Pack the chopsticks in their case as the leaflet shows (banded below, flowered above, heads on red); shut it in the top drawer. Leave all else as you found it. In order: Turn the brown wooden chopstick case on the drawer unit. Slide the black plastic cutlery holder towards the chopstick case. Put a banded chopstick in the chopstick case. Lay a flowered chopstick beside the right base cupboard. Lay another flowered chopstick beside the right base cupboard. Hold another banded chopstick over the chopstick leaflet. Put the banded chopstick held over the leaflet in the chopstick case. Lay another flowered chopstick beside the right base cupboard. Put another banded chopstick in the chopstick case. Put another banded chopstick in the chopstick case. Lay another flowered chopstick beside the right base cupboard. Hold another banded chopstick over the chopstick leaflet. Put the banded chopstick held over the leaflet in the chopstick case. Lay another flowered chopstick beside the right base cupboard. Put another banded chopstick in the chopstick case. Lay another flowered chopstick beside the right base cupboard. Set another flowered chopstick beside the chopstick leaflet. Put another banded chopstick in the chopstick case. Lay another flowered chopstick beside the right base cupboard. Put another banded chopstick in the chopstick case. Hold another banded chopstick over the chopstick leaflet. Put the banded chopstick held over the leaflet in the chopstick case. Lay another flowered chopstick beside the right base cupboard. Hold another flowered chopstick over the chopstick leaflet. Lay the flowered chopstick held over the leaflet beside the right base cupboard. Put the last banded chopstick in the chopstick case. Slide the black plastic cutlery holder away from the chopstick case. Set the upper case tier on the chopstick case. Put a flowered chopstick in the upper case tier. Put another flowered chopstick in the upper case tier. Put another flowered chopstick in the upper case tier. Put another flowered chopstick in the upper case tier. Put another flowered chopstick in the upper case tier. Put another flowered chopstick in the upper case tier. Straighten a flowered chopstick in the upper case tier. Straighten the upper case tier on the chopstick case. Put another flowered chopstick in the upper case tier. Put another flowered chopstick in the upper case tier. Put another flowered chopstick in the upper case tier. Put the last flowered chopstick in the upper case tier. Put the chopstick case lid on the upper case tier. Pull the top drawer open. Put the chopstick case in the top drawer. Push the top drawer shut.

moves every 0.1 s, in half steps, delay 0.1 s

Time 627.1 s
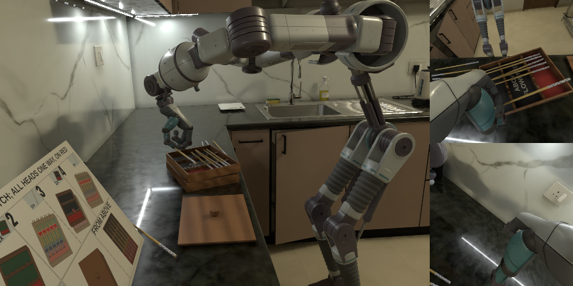C516 R460553674500600501402500482119t521486652i530630654m506630654e551531768 L459595572473588460420457459000t524451633i528433635m508445581e526495517

L507516485529506514500
L505514492519504508500
L501514498
L499514502
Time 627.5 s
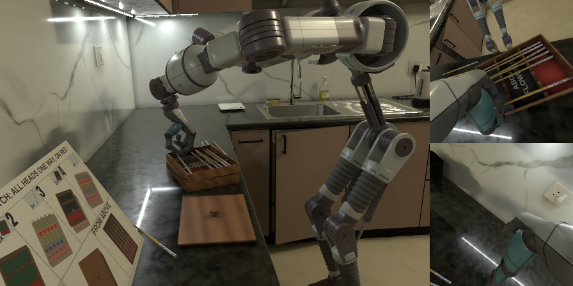C516 R460553673500600501402500482119t521486652i530630654m506630654e551531768 L460598569464591477422458454000t524451633i528433635m508445581e533498504

L499514502t500499500i501503498
hold
hold
hold
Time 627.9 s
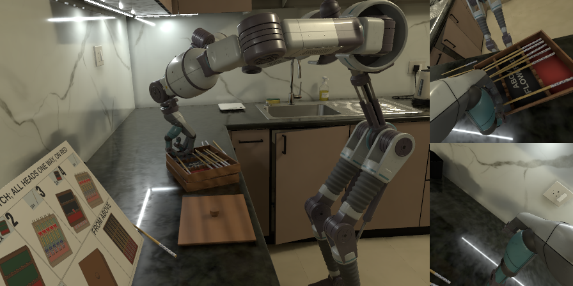C516 R460553674500600501402500482119t521486652i530630654m506630654e551531768 L460601570465591478422458454000t524451633i528434634m508445581e533500504

hold
Li500502499
Li500501500
Lt500501500i500499500
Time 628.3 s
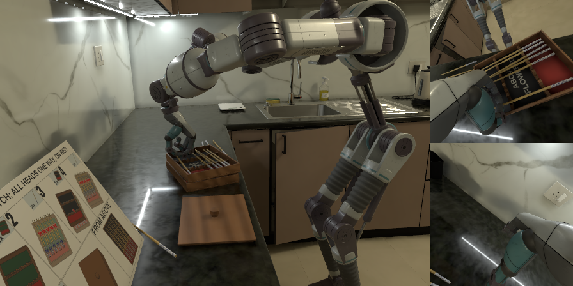C516 R460553674500600501402500482119t521486652i530630654m506630654e551531768 L460601569464591478422458454000t524451633i528434634m508445581e533499504

hold
Lt500502500i500498500
Lt500502500
Lt500505500i499495500m500501505
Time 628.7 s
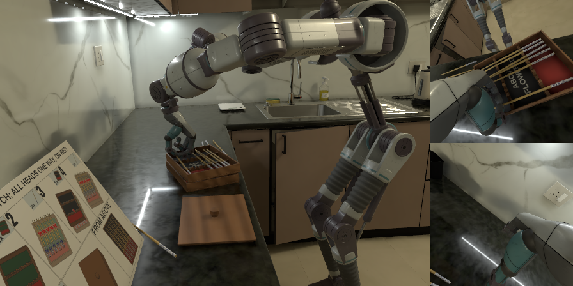C516 R460553674500600501402500482119t521486652i530630654m506630654e551531768 L460601569464591478422458454000t524452633i528433635m508445581e533499504

Lt500504500i499495500m500501508
Lm500501509
Lm500500507
Lm500500503
